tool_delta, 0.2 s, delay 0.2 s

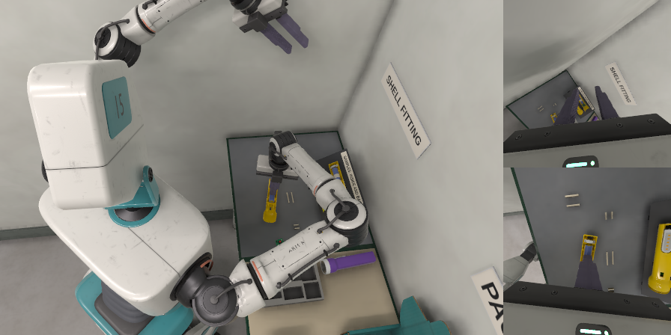R 128 1004 541, 0 100 -3, 99 0 -13, 0. L 142 551 721, 70 71 9, 70 -65 -30, 40. Base. Camera 1043, 5 85 53, 100 -5 0

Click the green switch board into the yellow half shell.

R469507479501501523534 L501500500 B500500500
